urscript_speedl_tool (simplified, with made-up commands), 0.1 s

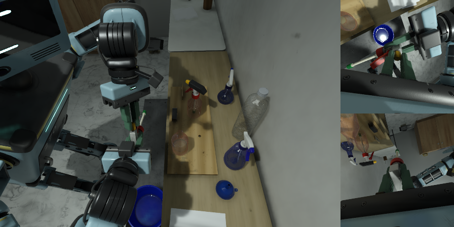R -122 458 250, 2 42 91, -100 -3 3, 16. L -122 396 257, -2 91 -42, -61 -35 -71, 16. Base. Camera 720, -4 81 58, 100 5 0

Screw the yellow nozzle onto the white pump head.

right: speedl(in_tool([0.000, 0.000, 0.000, 0.00, 0.00, 0.00]), a=5)
right: rq_move(254)
left: speedl(in_tool([0.002, 0.001, 0.018, 0.00, 0.00, 0.00]), a=5)
left: rq_move(255)
set_base([0.000, 0.000, 0.00])
